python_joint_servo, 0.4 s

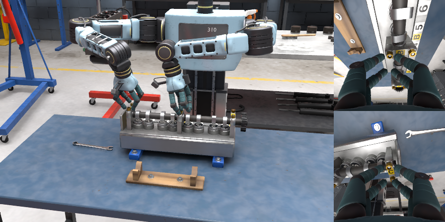R joints 99 66 -101 118 107 -93 152, 356 -244 990, -29 6 -96, -18 -98 -1, 20, tips 18 -18 131, 19 18 131, -19 13 130, -19 -13 130. L joints 97 -1 -98 91 -84 99 -94, 373 -38 991, 3 29 -96, -100 10 0, 19, tips 19 17 131, 19 -17 131, -19 -11 129, -19 11 129. Torso joints 722. Base. Camera 1542 127 1516, -89 -17 -41, -19 98 -1
right.servo_j([1.720, 1.151, -1.765, 2.060, 1.862, -1.626, 2.649])
right.gripper.move(0.020)
right.move_thumb(0.018, -0.018, 0.131)
right.move_index(0.019, 0.018, 0.131)
right.move_middle(-0.019, 0.013, 0.130)
right.move_ring(-0.019, -0.013, 0.130)
left.servo_j([1.700, -0.020, -1.709, 1.587, -1.467, 1.723, -1.649])
left.gripper.move(0.019)
left.move_thumb(0.019, 0.017, 0.131)
left.move_index(0.019, -0.017, 0.131)
left.move_middle(-0.019, -0.011, 0.129)
left.move_ring(-0.019, 0.011, 0.129)
torso.move(0.722)
base.move(0.000, 0.000, 0.000)

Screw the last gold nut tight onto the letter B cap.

right.servo_j([1.708, 1.059, -1.743, 2.104, 1.703, -1.769, 1.918])
right.move_thumb(0.018, -0.019, 0.131)
right.move_middle(-0.019, 0.018, 0.131)
right.move_ring(-0.019, -0.018, 0.131)
left.servo_j([1.645, 0.041, -1.671, 1.499, -1.264, 1.672, -0.716])
left.gripper.move(0.021)
left.move_thumb(0.019, 0.019, 0.131)
left.move_index(0.019, -0.018, 0.131)
left.move_middle(-0.019, -0.017, 0.131)
left.move_ring(-0.019, 0.018, 0.131)
